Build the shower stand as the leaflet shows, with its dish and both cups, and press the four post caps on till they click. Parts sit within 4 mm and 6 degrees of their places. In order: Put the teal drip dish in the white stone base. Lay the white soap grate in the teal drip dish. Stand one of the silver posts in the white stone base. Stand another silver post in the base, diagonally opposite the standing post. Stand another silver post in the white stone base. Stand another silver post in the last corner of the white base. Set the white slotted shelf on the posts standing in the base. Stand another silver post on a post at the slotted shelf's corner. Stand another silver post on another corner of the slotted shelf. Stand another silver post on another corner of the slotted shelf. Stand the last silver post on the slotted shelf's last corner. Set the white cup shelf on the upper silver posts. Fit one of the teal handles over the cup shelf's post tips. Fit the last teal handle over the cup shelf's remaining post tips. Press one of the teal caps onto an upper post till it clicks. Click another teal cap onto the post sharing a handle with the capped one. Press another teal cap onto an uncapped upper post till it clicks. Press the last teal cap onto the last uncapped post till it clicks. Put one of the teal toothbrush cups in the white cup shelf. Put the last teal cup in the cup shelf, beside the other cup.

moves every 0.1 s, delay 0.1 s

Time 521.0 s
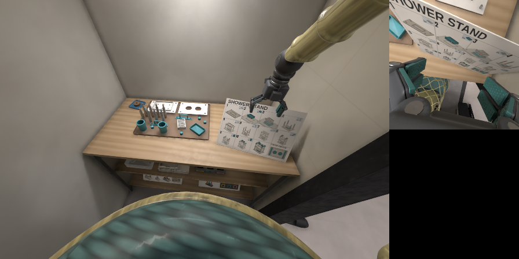C546 R583599372501600500597499475112e572461283 E515547

hold
R500498500
R500492500e500492500
R500485500e500484501
R499478500e500479500
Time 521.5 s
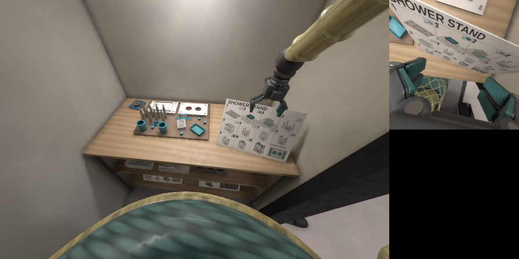C546 R583598372500600500597499475112e572461283 E515547

R499474499e499478497
R500474500e499478497
R500478500e500479499
R500480500e501480501
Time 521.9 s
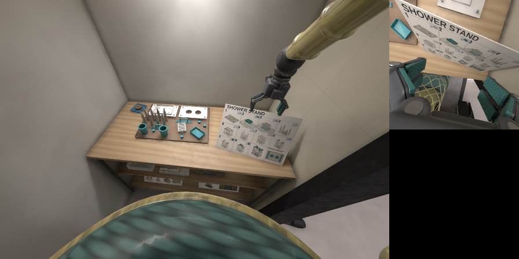C546 R583597372501600500597499475112e572460282 E515547

R499479500e500479500
R499480500e500480500
R499480499e500480500
R500480499e500480500
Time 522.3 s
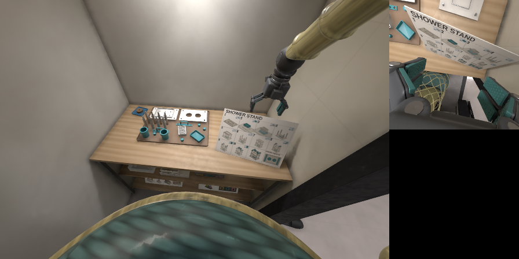C546 R583597372501600500597499475112e572460282 E515547

R500480500e500480501
R500484500e500481503
R500489500e501485504
hold
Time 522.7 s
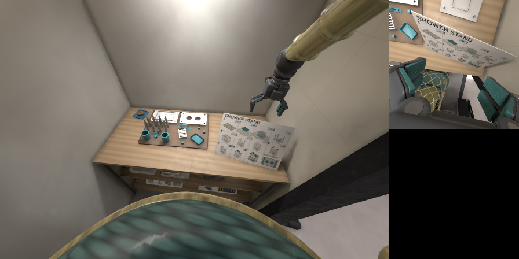C546 R583598372501600500597499475112e572461283 E515547

hold
hold
hold
R499499500
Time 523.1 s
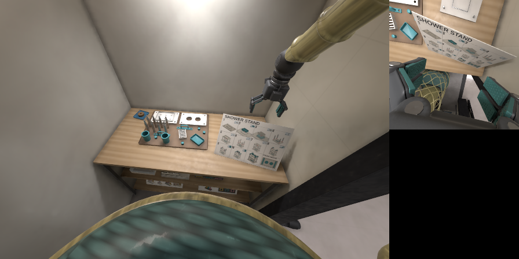C546 R583599372500600500597499475112e572461283 E515547

B500500501
B500500506
B500500516
B500500526
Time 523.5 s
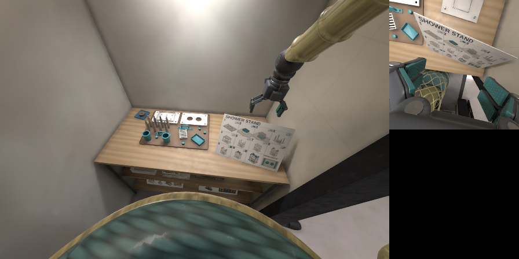C546 R583599372500600500597500475112e572461283 E515547

R498500501 B500500536
R497500501 B500500545
B500500553
B500500560
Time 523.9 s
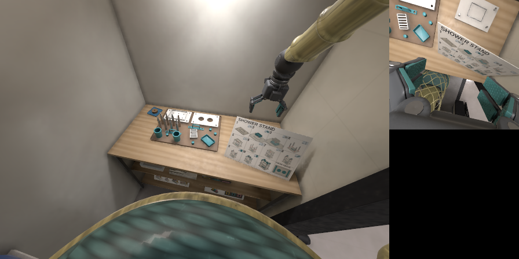C546 R583599372500600500597500475112e572461283 E515547

B500500566
R499499501 B500500573
B500500576
B500500579
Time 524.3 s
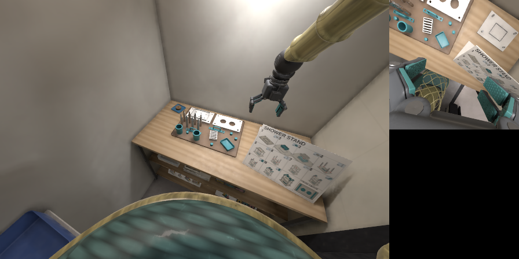C546 R583599372500600500597499475112e571461283 E515547

R499500499 B500500580
R499500499 B500500582
B500500580
B500500577
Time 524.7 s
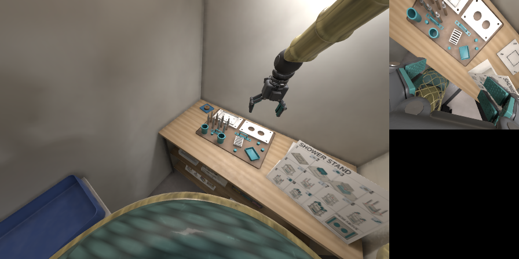C546 R582599372501600500597499475112e571461283 E515547

B500500573
R500499499 B500500569
B500500563
B500500557
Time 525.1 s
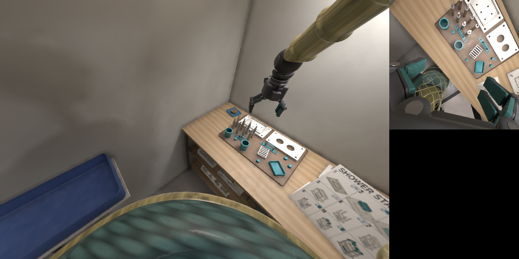C546 R582599372501600500597499475112e571461283 E515547

B500500549
R501500499 B500500539
B500500530
B500500521
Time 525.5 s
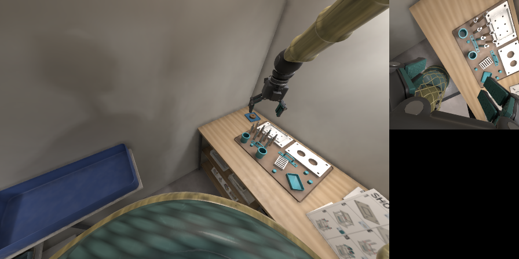C546 R583599372501600500597499475112e572461283 E515547

R501499499 B500500511
R501499499 B504500503
B515500500
R501501501 B528500499
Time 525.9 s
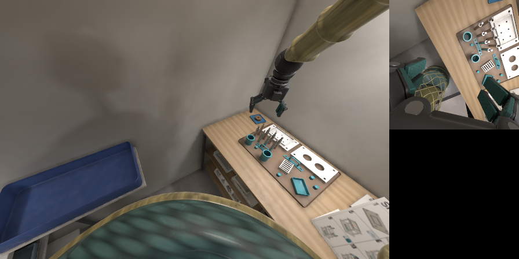C546 R583598372501600500597499475112e572461284 E515547

B540500499
B549500500
B554500500
B553500500
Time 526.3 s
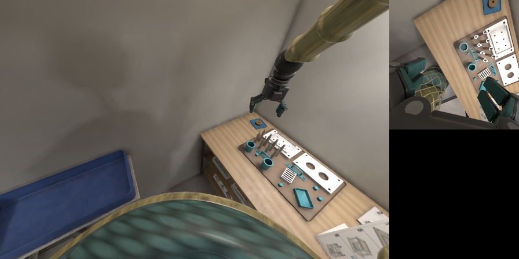C546 R583599372501600500597499475112e572461282 E515547

B550500500
B542500500
B529500501
B515500501
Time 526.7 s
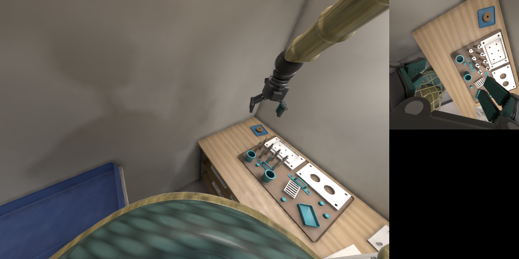C547 R583599371500600499597499475112e571461281 E515547

B505500495
B501500481
B500500465
R503501500 B499500452
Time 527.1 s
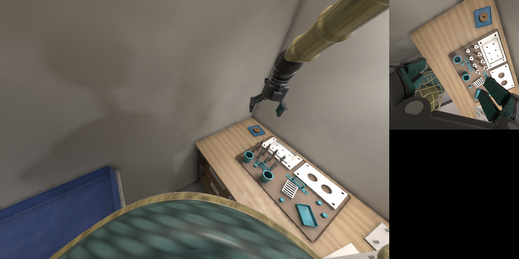C546 R583599372501600500597499475112e572461283 E515547

B499500441
B500500433
R500498498 B500500429
B499500432
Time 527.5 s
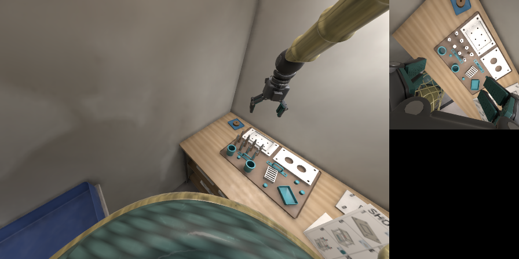C546 R584599372500600500597499475112e572461283 E515547

B499500438
R499500500 B500500449
B500500462
B500500478
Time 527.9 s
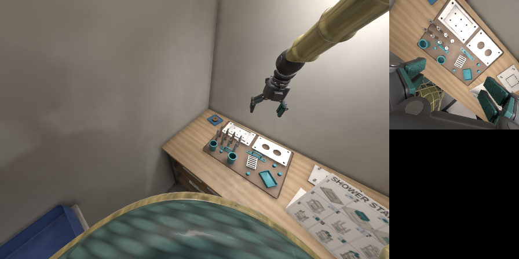C546 R584599372500600500597500475112e572461283 E515547

R497500501
R497500502
hold
hold
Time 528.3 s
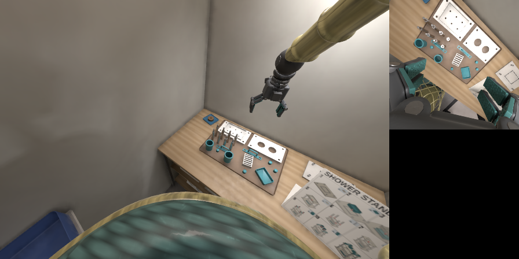C546 R583599372501600500597499475112e572461283 E515547

hold
E499500
E485499
E457496
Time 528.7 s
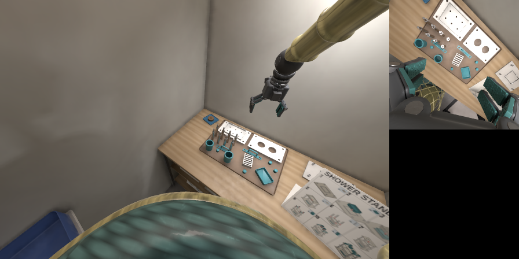C546 R581599373501600500597499476112e571461284 E514547

E422493
E392491
E373490
E370489
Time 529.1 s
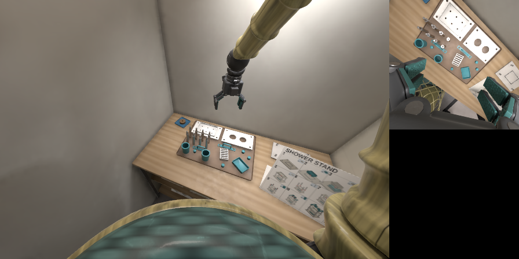C544 R519599394501600500599499515112e544461307 E491545

E382490
E410492
E446496
hold
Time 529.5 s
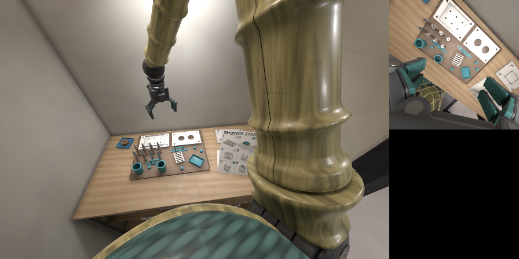C542 R448600387501600500583499555112e507462319 E466543

hold
hold
hold
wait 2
R501491500500500500474
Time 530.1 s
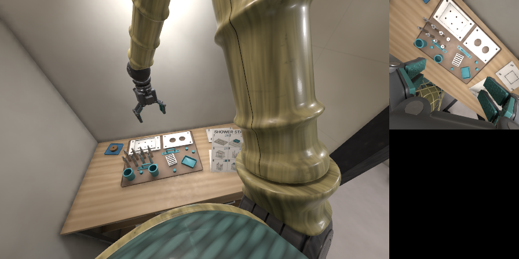C542 R443600385501600500582499558112e504462319 E464543

R504483499
R519483497500497500500
R537490494500492500500
R551504493500483500500
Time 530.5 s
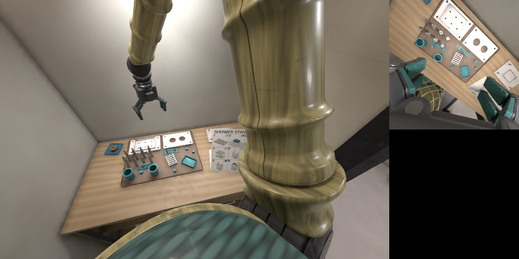C542 R449595384501600500579499561112e514458317 E464543

R559517493500475500500
R559526494500471500500
R554529493500474499500
R542529493500483499500
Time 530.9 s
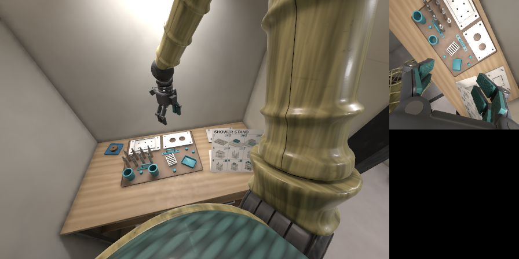C542 R473602381500600501552500585086e535459323 E464543

R529528495
R520529497
R514529498
R510529499
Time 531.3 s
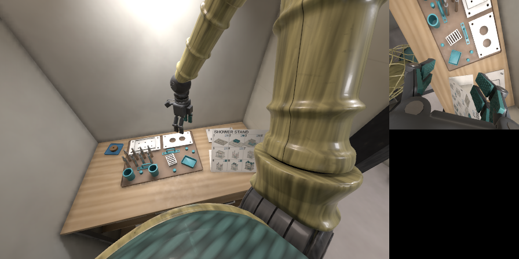C542 R486615380500600500544500590086e536462329 E464543

R507528499
R504529499
R502530499
R500530499
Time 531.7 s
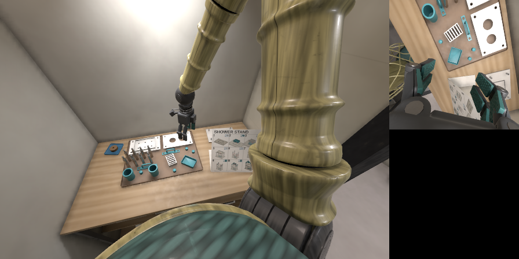C542 R489628380501600500544499590086e530467337 E464543

R499530499
R499529499
R500530499
R500531500
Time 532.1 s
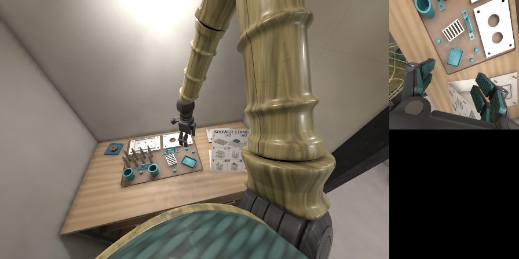C542 R488641379501600500544499590086e521475345 E464543

R500530500
R500529500
R500530499
R500530500
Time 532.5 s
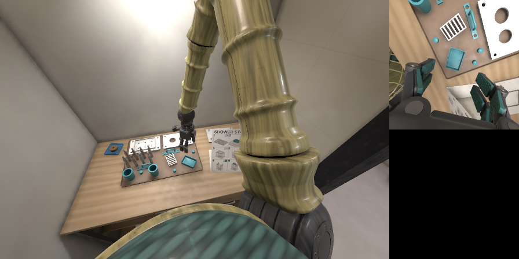C542 R488655379501600500544499590086e512484353 E464543

R500530500
R500530500
R501530499
R501529499
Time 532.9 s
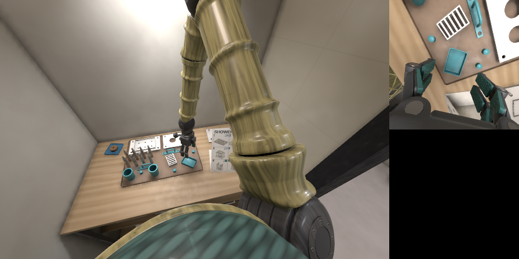C542 R488668380501600500544499590086e505495360 E464543

R500530500
R500530500
R500530500
R500525500
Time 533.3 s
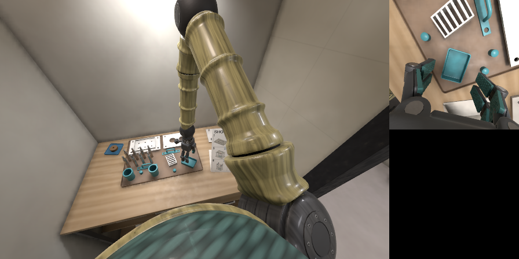C542 R489682380501600500543500590086e498507366 E464543

R500519499
R500510499
hold
hold
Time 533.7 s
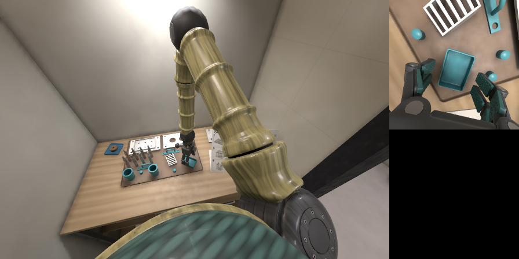C542 R489689379501600500543499590086e495512369 E464543

hold
hold
R499500500
R500505501
R501513503
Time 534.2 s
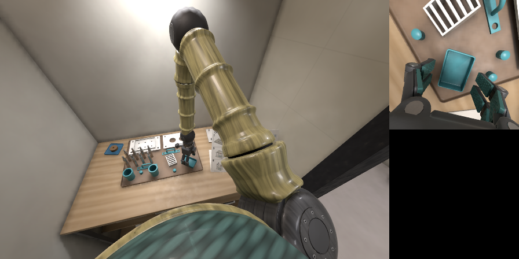C542 R488690380500600501543499590086e495512369 E464543

R501519503
R500521501
R500516500
R500507499
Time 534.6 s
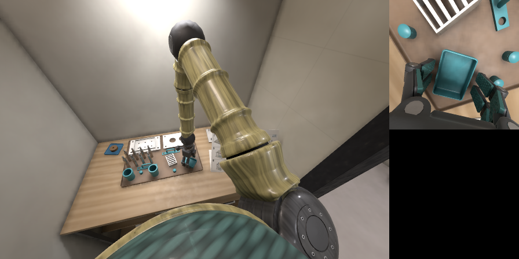C542 R489698380500600500543500590086e493520372 E464543

hold
hold
R500500500500500500477
hold
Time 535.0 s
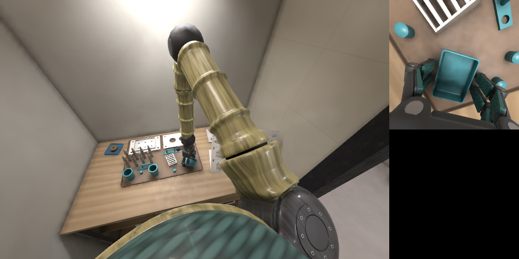C542 R489698380500600500543499590086e492520372 E464543

R499500500
hold
R500499499
hold
R500500500500500500494
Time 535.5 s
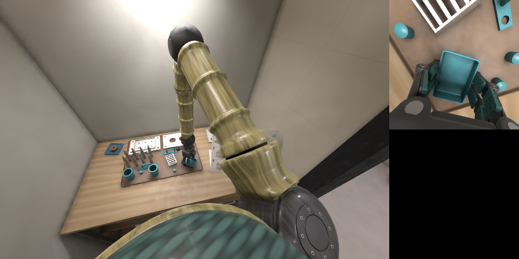C542 R489698380500600500543499590067e492520372 E464543

R500500500
hold
hold
R500491499
R500480501
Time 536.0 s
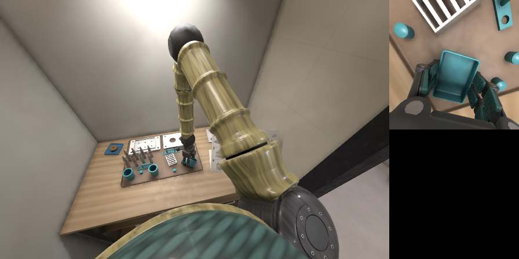C542 R489698380500600500543500590067e493519372 E464543

R500467507
R499461517500499500500
R503473537500495499500
R509490554500491499500
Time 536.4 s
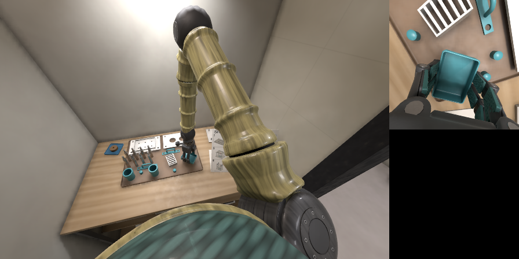C542 R489684386500600501542499591067e504508370 E464543

R519500561499488500500
R529501559500486501500
R538499551501485501500
R543498546501485500500e564514513
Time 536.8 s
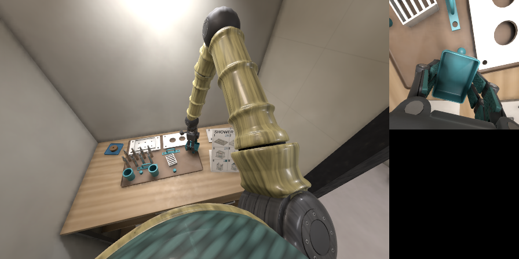C542 R498683410500600499524500597067e530514378 E464543

R547499543501487500500e565517510
R550500541501488500500e562517506
R554500538501489500500
R555500535501490500500
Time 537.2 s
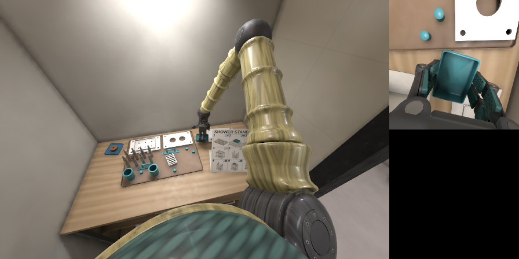C542 R520682429500600500505500600067e559521381 E464543

R555499532501492499500
R555499530501493499500
R553500528501494499500
R549503525500496500500
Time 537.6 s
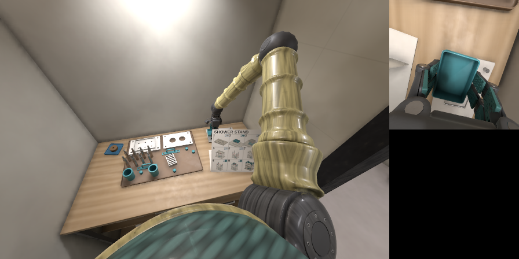C542 R544682443501600500492500600067e580529379 E464543

R536511518500498500500
R522519510
R509521504501500499500e501517505
R501516501e499514505
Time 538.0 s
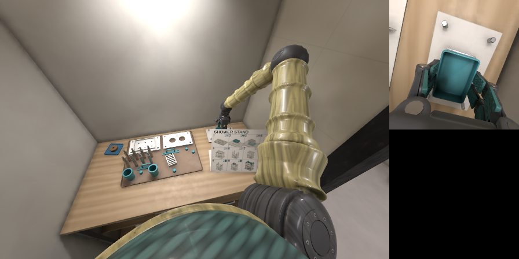C542 R558689450500600500489500599067e586538379 E464543

R498508498
hold
hold
R496498498
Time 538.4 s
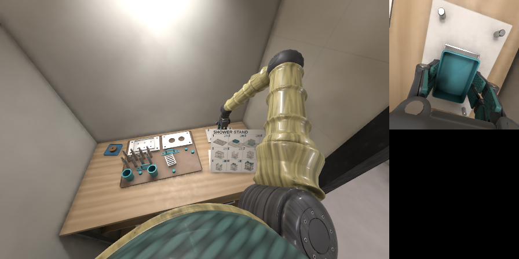C542 R556692449500600500489500599067e583539379 E464543

hold
R496501499
R496503500500500501500
R497504501
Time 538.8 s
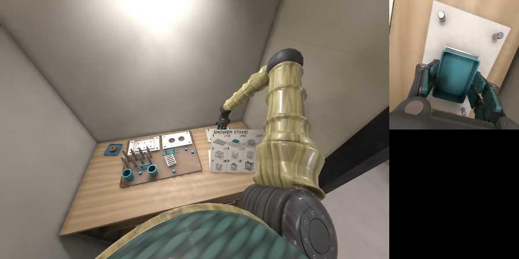C542 R555692449501600500489500599067e583539379 E464543

R499506501
R501507500
R502507500501500500500
R503507501
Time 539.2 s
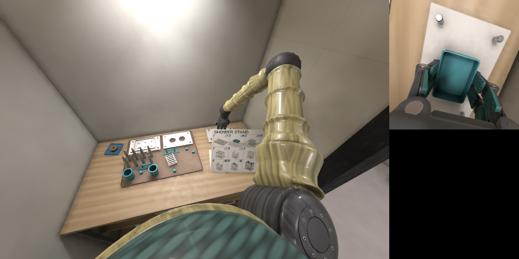C542 R557694451500600500489500599067e586542382 E464543

R503509500
R501499500
R500498500500500499500
R499499500
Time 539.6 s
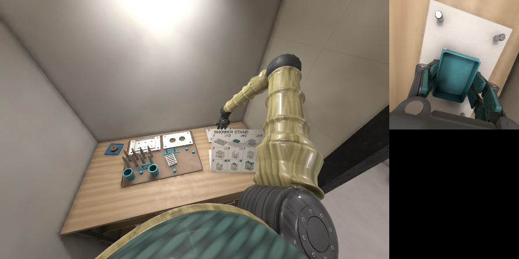C542 R557695451500600501489499599067e586542381 E464543

hold
hold
hold
R500499499500500500519
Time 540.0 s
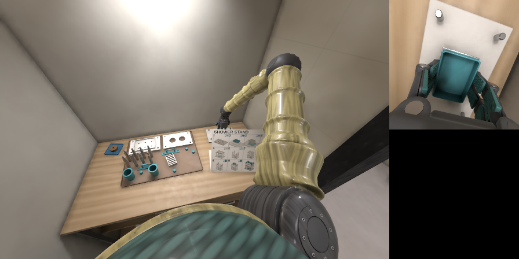C542 R557695451500600501489499599067e586543381 E464543

hold
hold
hold
R499495499
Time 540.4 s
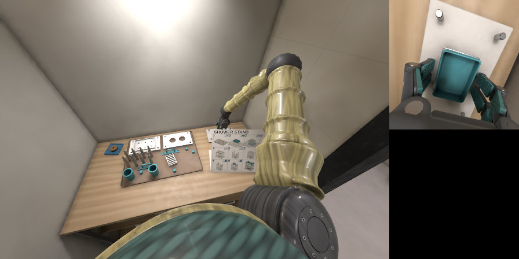C542 R557695451499600501489499599086e586543381 E464543

R498486499
R491478496500501500491
R473475489500503500500
R455478481500507500500
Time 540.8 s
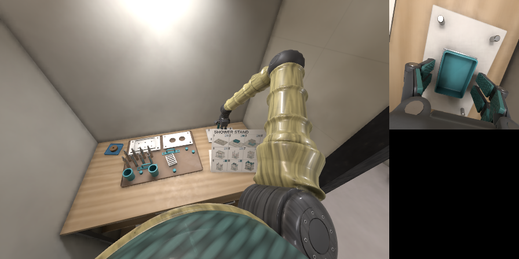C542 R554689449499600501491499600083e583535380 E464543

R442486475500512499500
R436493470500517499500
R433495466500521499500
R435495464499524500500
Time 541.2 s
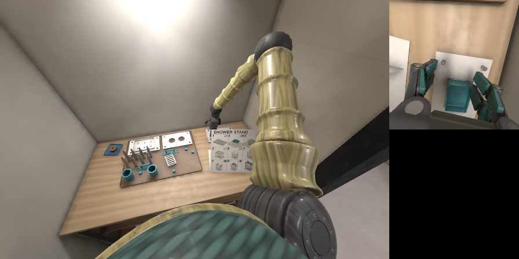C543 R528684437500600501512499599077e554522380 E464543

R438496463499526500500e440487498
R439497462500528500500e437488494
R443498463500528500500e435488490
R446499463499527501500e435489485
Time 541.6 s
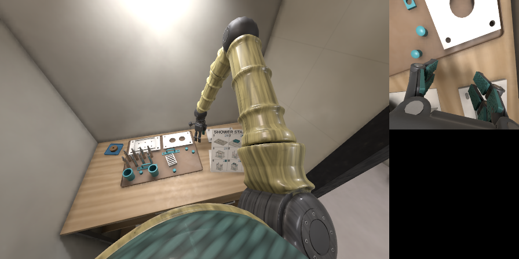C542 R503682423501600502549497587077e527515380 E464543

R447499461499526501500e435490481
R445497457499525500500
R444495454499523500500
R446497453500520500500
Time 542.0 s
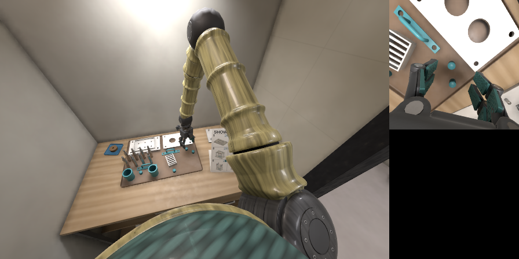C542 R479682405501600501579498561077e498511369 E464543

R452498455500515500500
R459502459499511500500
R470511470
R481519481
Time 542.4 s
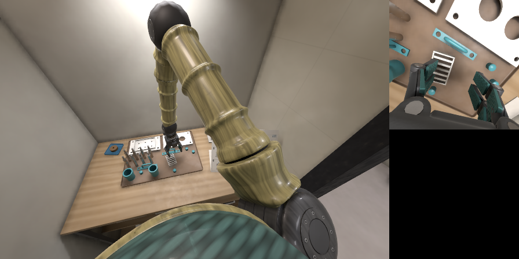C542 R459682387502600501590498543077e477510358 E464543

R492522493
R498519499
R500510500500500501500
hold
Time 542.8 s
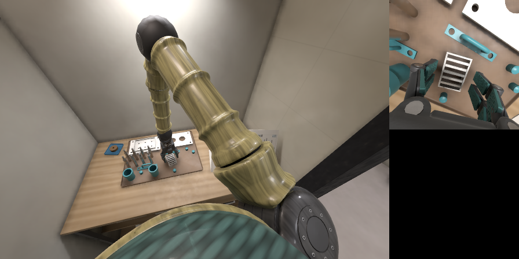C542 R455691383502600500590498543077e473517359 E464543

hold
hold
R501507500
R502512500500499501476
